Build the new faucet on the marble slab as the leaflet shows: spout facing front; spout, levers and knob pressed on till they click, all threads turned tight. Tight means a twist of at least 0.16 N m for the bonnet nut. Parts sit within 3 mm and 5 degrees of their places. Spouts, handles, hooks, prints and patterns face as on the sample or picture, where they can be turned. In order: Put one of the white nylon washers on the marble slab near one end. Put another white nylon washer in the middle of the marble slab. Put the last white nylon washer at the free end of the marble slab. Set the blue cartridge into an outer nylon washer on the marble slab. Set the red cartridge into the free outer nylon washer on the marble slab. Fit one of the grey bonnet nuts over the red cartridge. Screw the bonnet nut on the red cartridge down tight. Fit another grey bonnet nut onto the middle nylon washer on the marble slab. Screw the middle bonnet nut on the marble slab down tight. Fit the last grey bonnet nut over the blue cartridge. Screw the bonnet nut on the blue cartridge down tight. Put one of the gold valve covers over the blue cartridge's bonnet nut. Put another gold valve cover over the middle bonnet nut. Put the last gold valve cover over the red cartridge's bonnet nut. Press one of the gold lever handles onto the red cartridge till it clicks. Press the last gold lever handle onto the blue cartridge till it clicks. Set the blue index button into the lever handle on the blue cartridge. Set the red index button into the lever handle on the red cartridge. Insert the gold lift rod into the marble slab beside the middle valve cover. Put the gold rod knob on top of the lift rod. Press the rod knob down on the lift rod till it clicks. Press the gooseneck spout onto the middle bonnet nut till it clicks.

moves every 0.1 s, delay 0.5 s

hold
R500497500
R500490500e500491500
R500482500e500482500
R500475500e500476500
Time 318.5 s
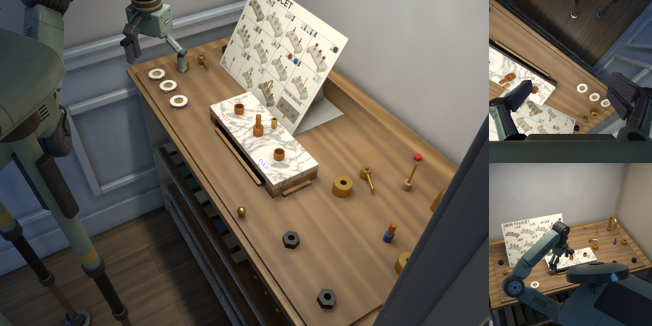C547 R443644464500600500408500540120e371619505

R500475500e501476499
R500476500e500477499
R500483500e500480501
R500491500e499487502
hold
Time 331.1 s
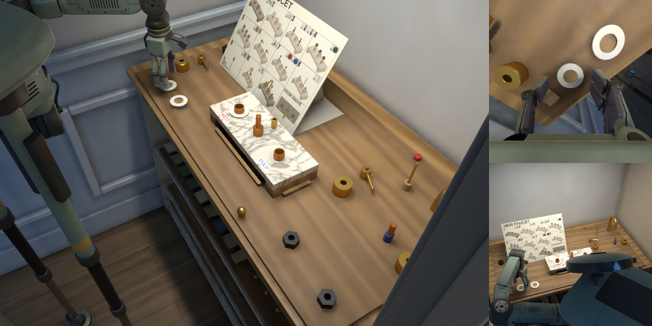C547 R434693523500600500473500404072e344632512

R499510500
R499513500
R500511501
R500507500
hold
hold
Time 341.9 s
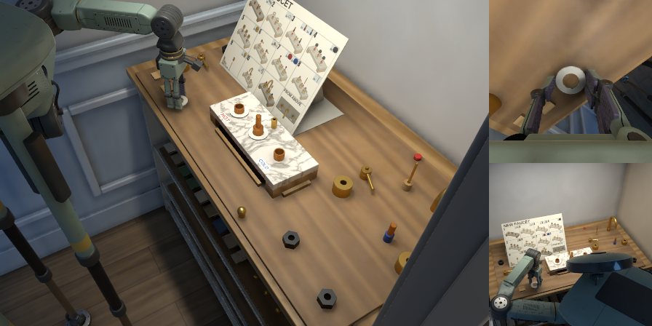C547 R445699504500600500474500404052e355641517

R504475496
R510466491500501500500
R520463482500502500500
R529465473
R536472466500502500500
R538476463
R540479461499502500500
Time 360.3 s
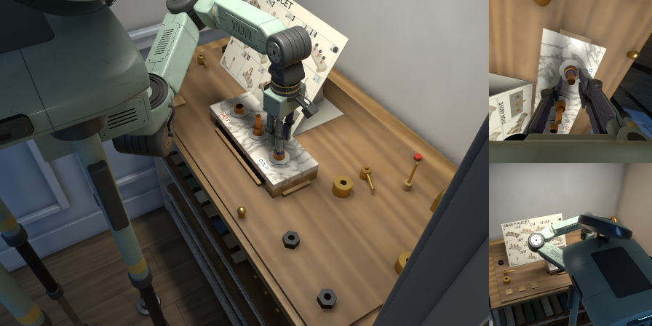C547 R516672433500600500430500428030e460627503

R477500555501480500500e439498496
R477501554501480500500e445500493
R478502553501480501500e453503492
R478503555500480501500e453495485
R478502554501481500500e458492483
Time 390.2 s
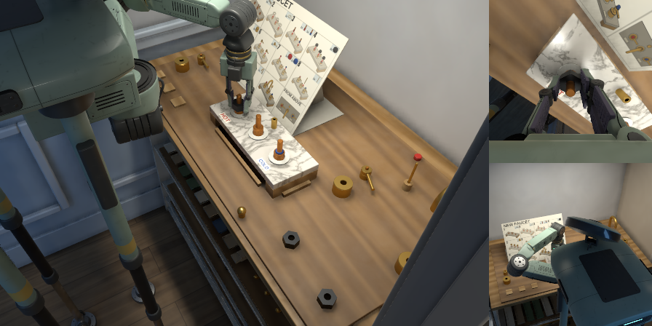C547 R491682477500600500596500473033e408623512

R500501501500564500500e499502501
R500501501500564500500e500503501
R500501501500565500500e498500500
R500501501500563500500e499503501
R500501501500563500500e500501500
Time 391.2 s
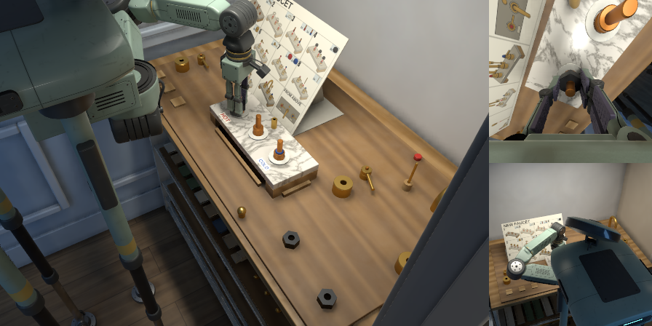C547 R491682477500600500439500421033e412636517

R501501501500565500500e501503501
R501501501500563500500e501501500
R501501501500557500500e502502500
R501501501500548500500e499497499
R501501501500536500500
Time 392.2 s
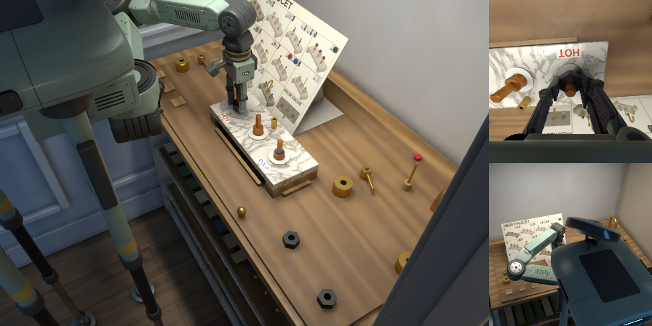C547 R491682477500600500463500593033e411637518

hold
hold
hold
R500500500500482500500e498488496
R500500500500464500500
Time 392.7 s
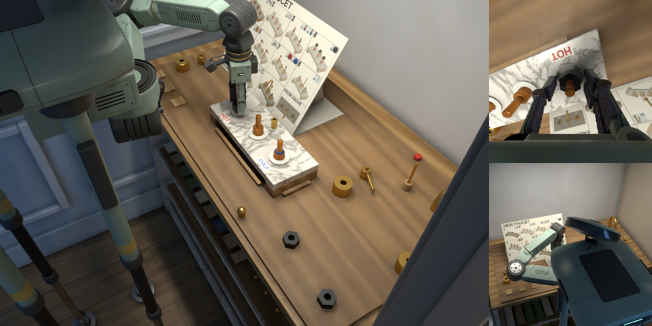C547 R491683477500600500485500599048e412639518

R500500500500449500500
R500500500500442500500e491470489
R500500500500436500500
R500500500500435500500e495479491
R500500500500436500500e498493497
R500500500500437499500e497501500
R500500500500437499500e499504501
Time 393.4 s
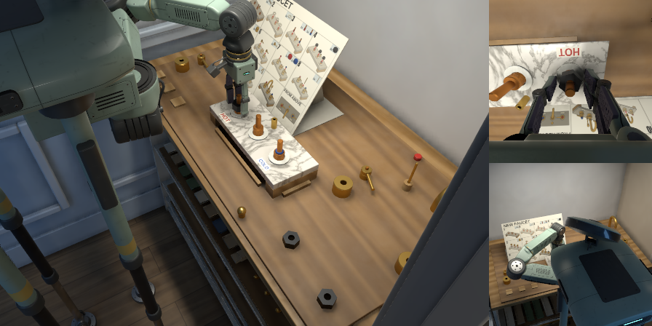C547 R491683477500600500446500584048e410632516

R500500500500437500500e500498499
R500500500500436500500e500497499
R500500500500436500500e500501500
R500500500500435500500e500504502
R500500501500436500500e500500500
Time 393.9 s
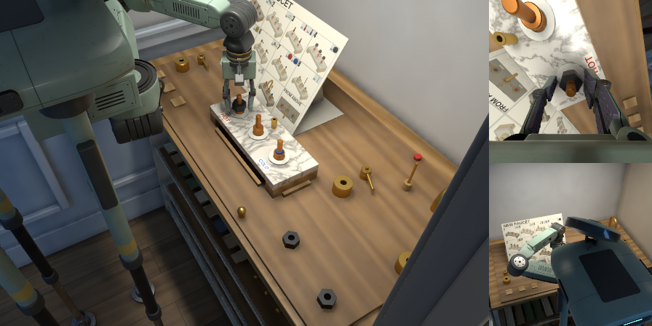C547 R491683477500600500401500488048e408623513

R500499500500436500500e500501501
R500500500500436500500e499498499
R500500500500437500500e500497498
R500500500500435500500e500501500
R500500500500437500500e501503501
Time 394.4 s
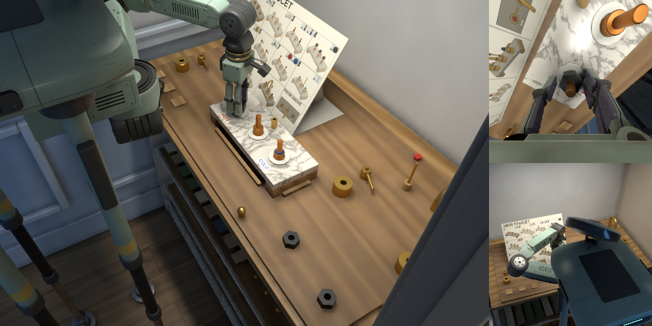C547 R491683477500600500467500406048e408623513

R500500500500437500500e501500500
R500500500500437500500e501501500
R500500500500437500500e499498499
R500500500500444500500e501500500
R500500500500453500500e500494497
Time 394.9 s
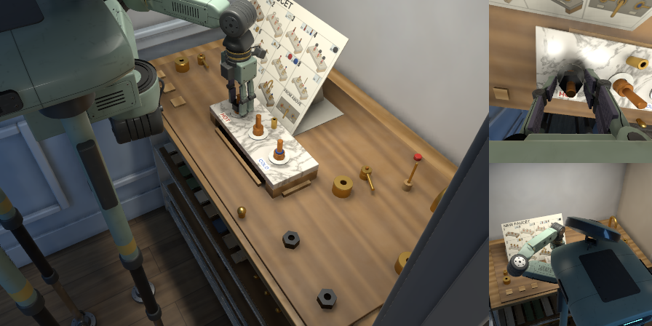C547 R491683477500600500572500430048e407623512

R500500500500465500500
R500500500500477500460
R500500500500488500460
R500500500500496500460
R500500500500500500460
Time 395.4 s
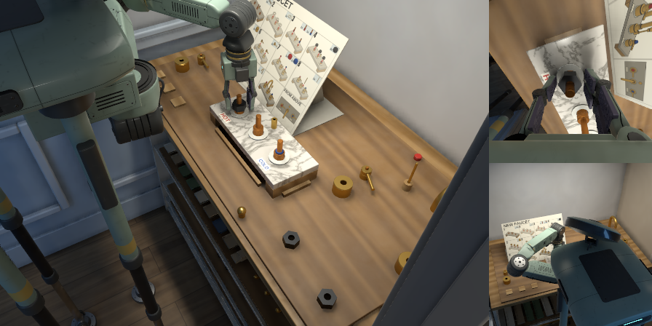C547 R491683477500600500598500521048e407623512

R501500500500500500500
hold
hold
hold
R501500500500504500500
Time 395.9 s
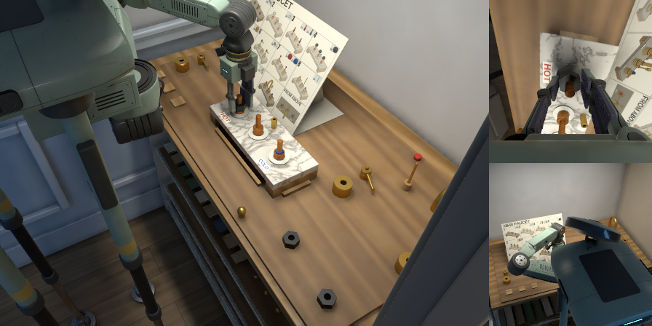C547 R491683477500600500578500563035e407619510

R501500500500518500500
R501499500500535500500e504522511
R501499500500551500500
R501499500500560500500
R500499500500564500500
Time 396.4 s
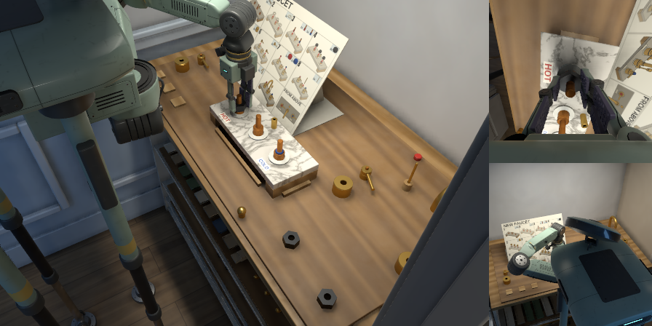C547 R491683477500600500578500563033e407619510

R500499500500565500500
R500499500500564500500e505515505
R500499500500563500500e501503501
R500499500500564500500e500500500
R500499501500563500500e499498499
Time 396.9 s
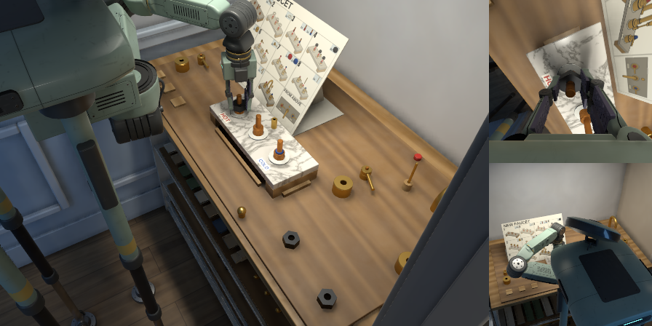C547 R491683477500600500600500505033e409629515

R500499501500564500500e499497499
R500499501500564500500e500500500
R500499501500563500500e500498499
R500499501500563500500e501504501
R500499501500564500500e500500500
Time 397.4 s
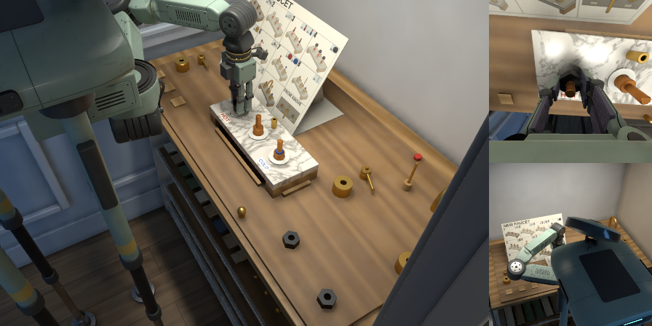C547 R491683477500600500546500411033e411636518

R500499501500564500500e502501500
R500499501500564500500e500500500
R500499501500564500500e499495498
R500499501500564500500e500497499
R500499501500564500500e502498499
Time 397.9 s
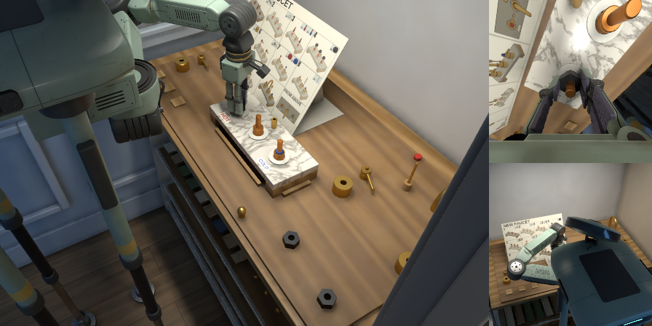C547 R491683477500600500441500420033e411636518

R501499501500564500500e500501501
R501499501500563500500e500501501
R501499501500557500500e501501501
R501499501500549500500e500496499
R501499501500535500500
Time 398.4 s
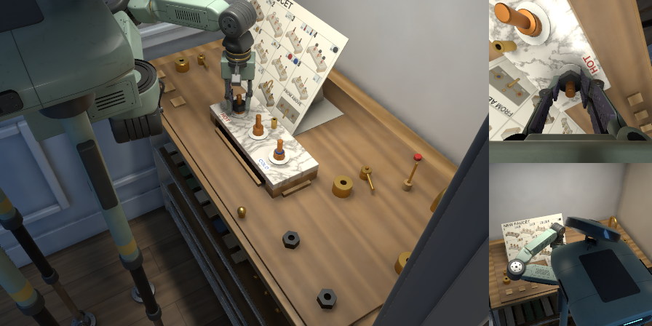C547 R491683477500600500402500519033e411636517

R501499501500523500515
R501499501500512500500
hold
hold
hold
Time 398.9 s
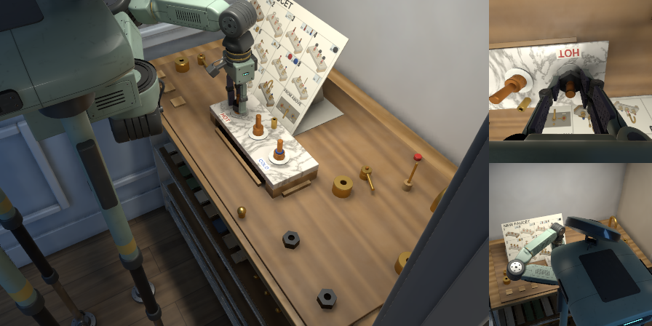C547 R491683477500600500464500593033e411636518

hold
hold
hold
R500500500500482500500
R500500500500464500500e493480494
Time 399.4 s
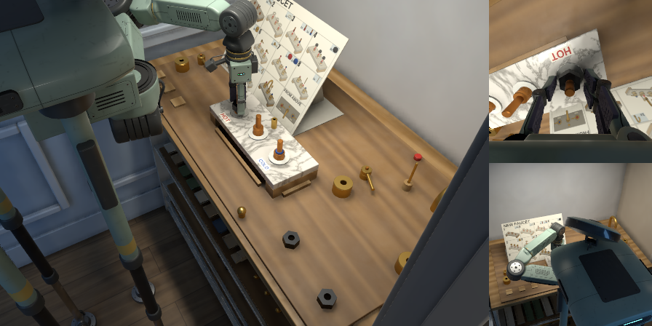C547 R491683477500600500485500599049e412638518

R500500500500448500500
R500500500500441500500
R500500500500437500500
R500500500500436500500e495482492
R500499499500437500500e498492496
R500500500500435500500e498497498
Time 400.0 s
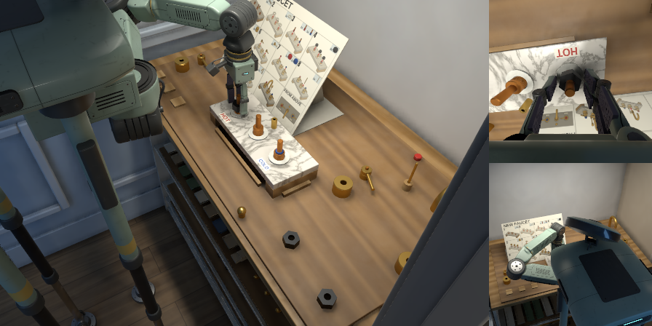C547 R491683477500600500455500589048e411634517

R500500501500436500500e499501500
R500500500500437500500e500505502
R500500500500435500500e500502501
R500500500501437500500e501500500
R500500500501436500500e500498499
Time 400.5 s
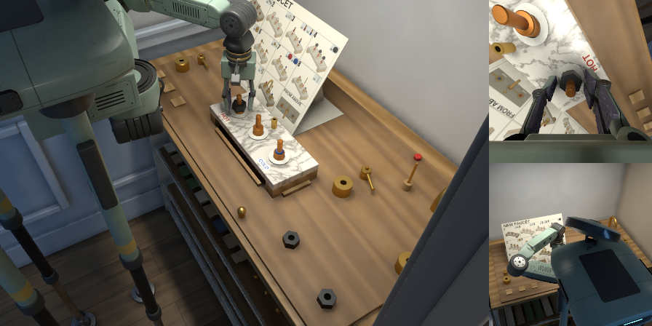C547 R491683477500600500400500499048e408623513

R500500500500437500500e498498499
R500500500500436500500e500500500
R500500500500436500500e501503502
R500500500500436500500e500498499
R500500500500437500500e499498499
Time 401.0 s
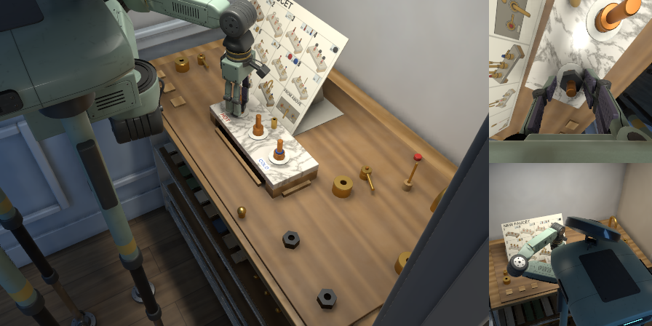C547 R491683477500600500457500410048e408623513

R500500500500437500500e500500500
R500500500500436500500e500500500
R500500500500437500500e501501500
R500500500500438500500e500505502
R500500500500444500500e501502501
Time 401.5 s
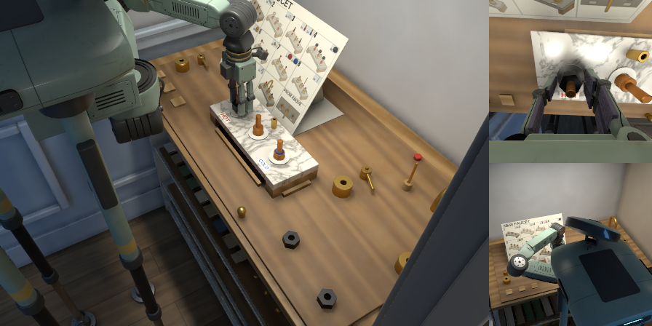C547 R491683477500600500563500422048e408623513

R500500500500452500500
R500500500500466500500
R500500500500477500460
R500500500500488500460
R500500500500496500460e501501500
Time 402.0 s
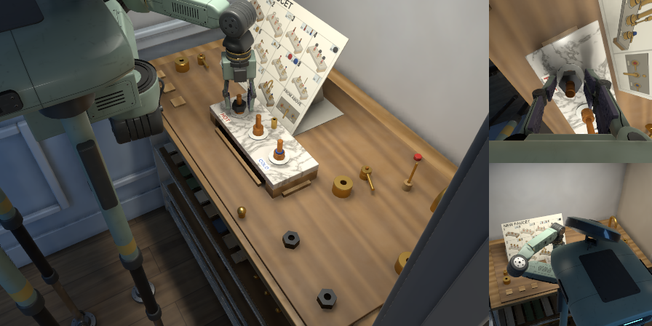C547 R491683477500600500598500522048e407624513

R500499500500500500460
R500500500500500500463
R501500500500500500500
hold
hold
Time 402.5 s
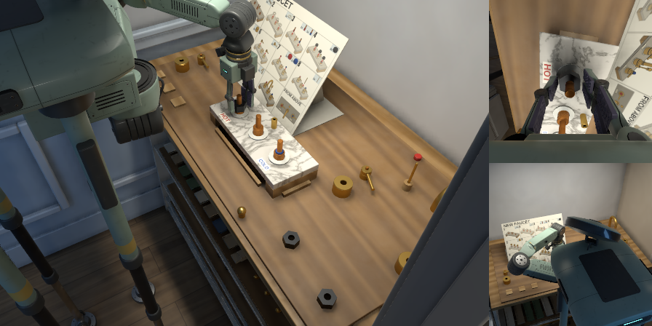C547 R491683477500600500578500563040e407618510

R501500500500503500500
R501500500500518500500
R501500500500535500500
R501500500500551500500
R501500500500560500500e509533514
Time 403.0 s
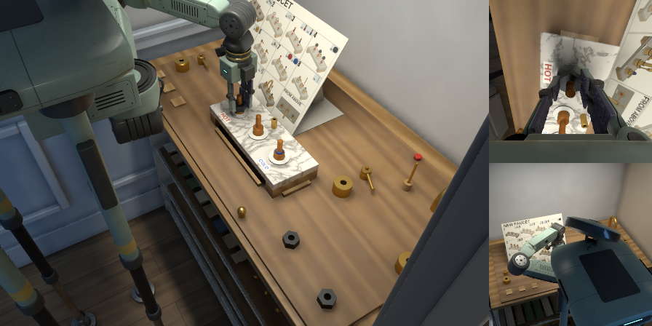C547 R491683477500600500578500563033e407619511

R500500500500564500500
R500500500500565500500e509529510
R500500500500564500500e505515505
R500500500500565500500e501503501
R500500500500564500500e500503501
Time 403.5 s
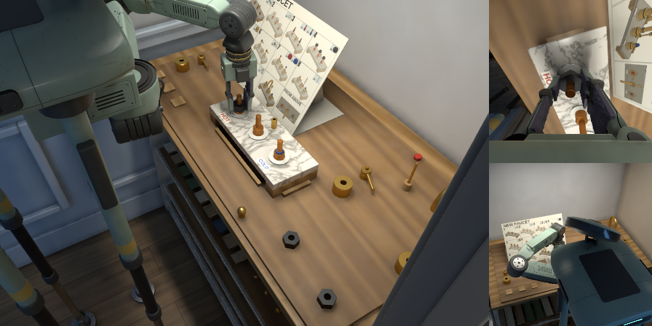C547 R491683477500600500599500515033e408625513

R500500501500563500500e500499499
R500500501500564500500e501504501
R500500501500563500500e500500500
R500500501500565500500e500500500
R500500501500564500500e500500500
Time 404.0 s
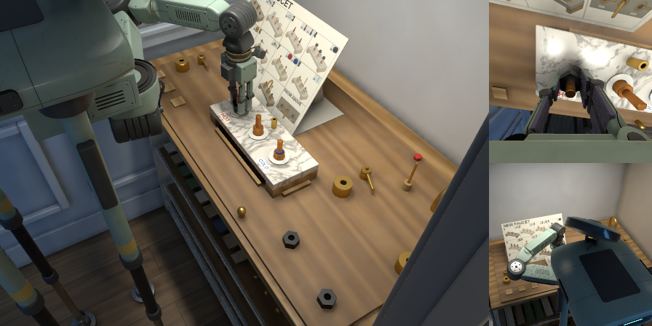C547 R491683477500600500556500417033e411636517

R500500501500563500500e500498499
R500500501500564500500e501504501
R500500501500564500500e500500500
R500500501500563500500e500495498
R500500501500564500500e500498499
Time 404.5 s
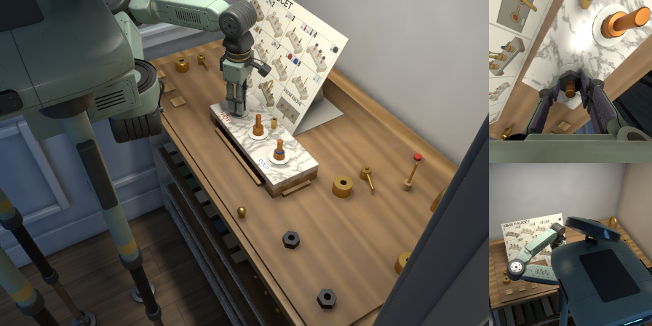C547 R491683477500600500459500409033e411636518

R500500501500563500500e500498499
R501500501500564500500e501502501
R501500501500563500500e500498500
R501500501500556500500e502503501
R501500501500548500500e499496499
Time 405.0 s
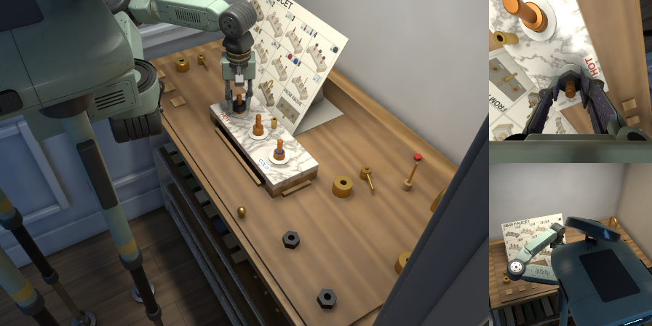C547 R491683477500600500400500508033e411636518

R501500501500534500500e499496499
R501500501500523500515
R501499501500512500500
hold
R500500500
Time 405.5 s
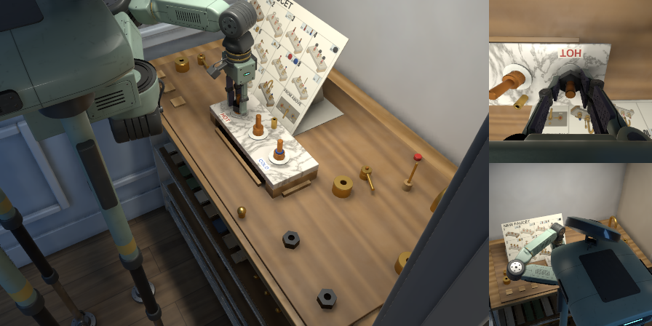C547 R491683477500600500457500590033e411637518

hold
hold
hold
hold
R500500500500483500500
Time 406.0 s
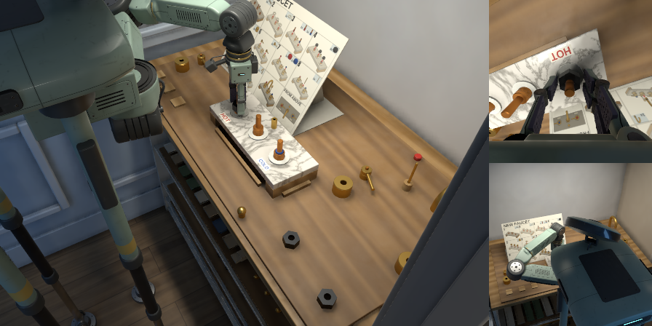C547 R491683477500600500485500599049e411637518

R500500500500464500500
R500500500500449500500e492472490
R500500499500443500500
R500500500500439500500
R500499500500439500500e495486494
R500500500500439500500e499500500
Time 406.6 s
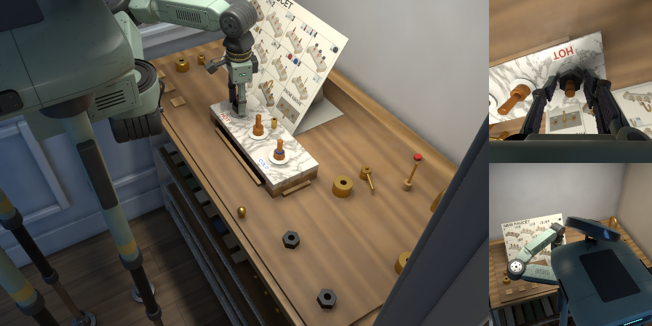C547 R491683477500600500470500595048e411636518

R500500500500439500500e499501500
R500500500500438500500e499501500
R500500500500439500500e500503501
R500500500500439500500e499499500
R500500500500440500500e500500500
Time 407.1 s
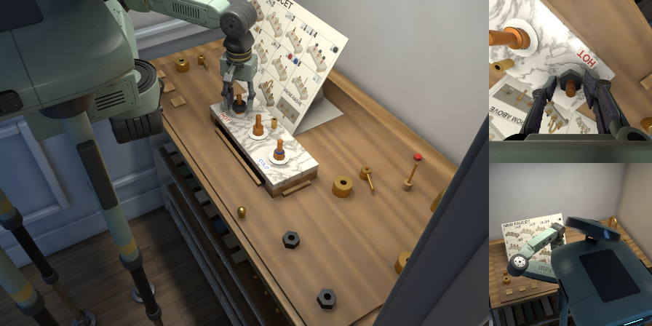C547 R491683477500600500403500526048e408623513

R500500500501439500500e500501501
R500500500500440500500e500501500
R500500500500438500500e500501500
R500500500500439500500e500500500
R500500500500439500500e500500500
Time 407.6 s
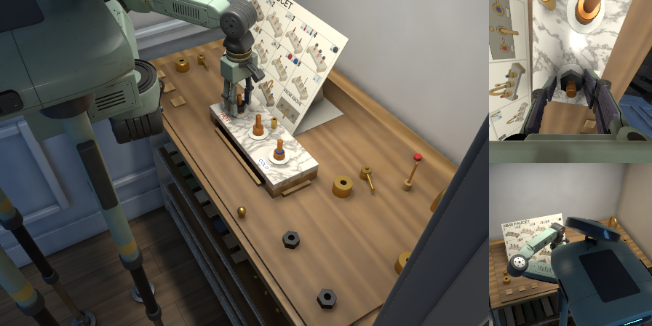C547 R491683477500600500425500434048e408624513

R500500500500440500500e500500500
R500500500500445500500e500500500
R500500500500454500500e502501500
R500500500500465500500e502505502
R500500500500477500460
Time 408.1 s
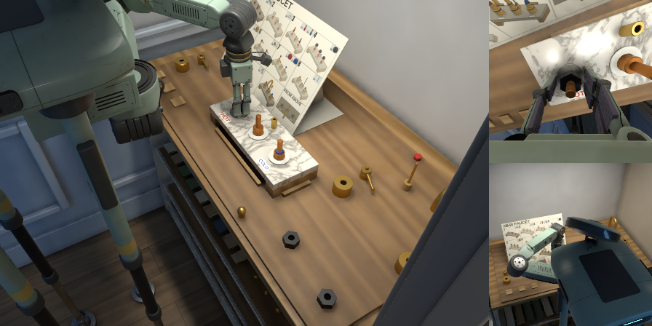C547 R491683477500600500531500405048e408624513

R500500500500488500460
R499500500500496500460
R500500500500499500460
R500500500500500500465
hold
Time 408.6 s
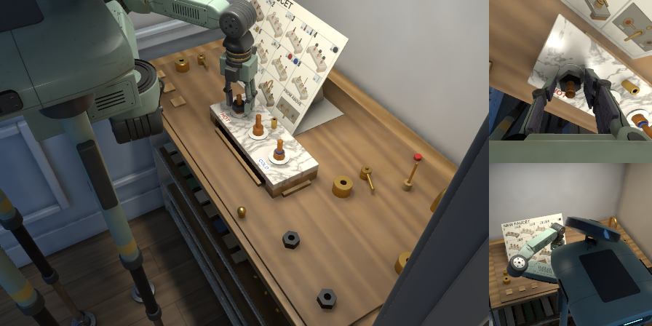C547 R491683477500600500589500454048e408625513

hold
hold
R500500500500503500500
R500500500500518500500e504512505
R500500500500535500500
